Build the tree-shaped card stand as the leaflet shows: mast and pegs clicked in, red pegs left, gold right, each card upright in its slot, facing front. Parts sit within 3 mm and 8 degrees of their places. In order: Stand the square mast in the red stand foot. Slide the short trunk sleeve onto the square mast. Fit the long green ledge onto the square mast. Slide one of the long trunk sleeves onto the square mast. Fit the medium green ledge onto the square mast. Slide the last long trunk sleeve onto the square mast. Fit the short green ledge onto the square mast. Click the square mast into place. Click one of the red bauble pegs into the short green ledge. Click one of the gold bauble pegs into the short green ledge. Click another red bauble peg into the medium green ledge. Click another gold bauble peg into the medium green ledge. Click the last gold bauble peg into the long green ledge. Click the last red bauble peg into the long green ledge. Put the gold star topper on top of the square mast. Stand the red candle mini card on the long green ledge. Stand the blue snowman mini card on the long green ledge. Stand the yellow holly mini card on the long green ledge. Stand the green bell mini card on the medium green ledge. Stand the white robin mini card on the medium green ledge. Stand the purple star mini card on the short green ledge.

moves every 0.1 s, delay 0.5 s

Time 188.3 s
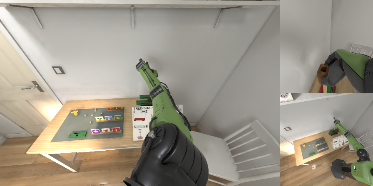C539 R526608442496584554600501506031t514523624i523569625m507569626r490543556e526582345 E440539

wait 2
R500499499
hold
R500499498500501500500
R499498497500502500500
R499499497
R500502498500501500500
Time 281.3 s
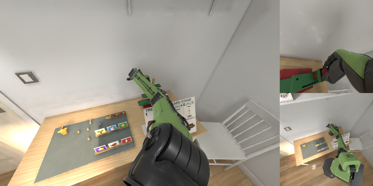C539 R516620424542591497538485591012t513532624i524560625m506558625r489543555e528591341 E440539

Rt500498500i500501500m500501500
Rt500497500i500503500m500503500
Rt499497500i499503500m500504500
Rt500494500i500507500m500510500r500499503
Rt501495500r501498506
Ri500504500m500505500r501498508
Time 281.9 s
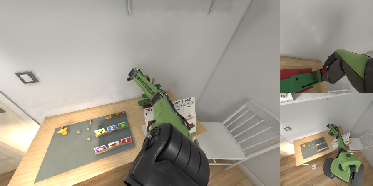C539 R516620424542591497538485591014t514531624i524562625m506559626r489543555e528591341 E440539

Ri500501500
Rr500499504
Rr500500503
hold
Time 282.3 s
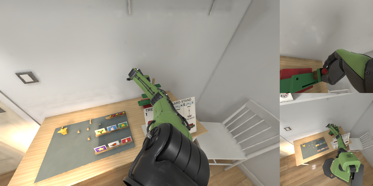C539 R516620424542591497538485591025t513527624i524567625m506566625r489542557e528591342 E440539

hold
R497490500500500501500
R493479501501499502500
R487469500501497502500
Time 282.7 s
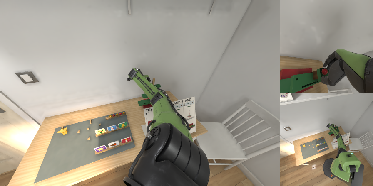C539 R516620424542591497538485591030t514524624i524570625m506569626r490540565e528591342 E440539

R480467497500494503500
R467478491498489502500
R456494484496485500500
R452508479496483499500
R452515477496483499500
